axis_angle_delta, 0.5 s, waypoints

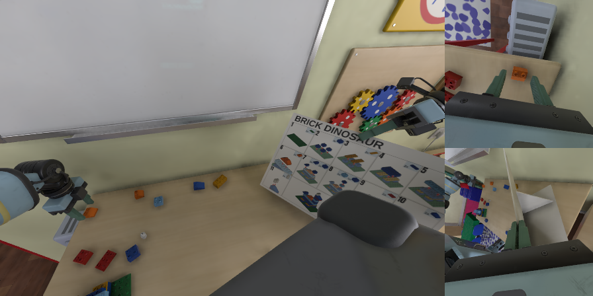R 288 -553 320, 43 59 -68, 32 -81 -49, 3. L 656 280 37, -1 0 -100, 94 -33 -1, 51. Base. Camera 177 -40 566, 67 -36 -65, -47 -88 0

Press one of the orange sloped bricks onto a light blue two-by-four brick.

right position: 0.0 0.0 0.0; rotation: 0.95 0.30 0.01 0.3; gripper: 0.0
left position: 0.1 -0.1 -1.6; rotation: 0.21 -0.97 -0.13 0.1
base: 0.0 0.0 0.0
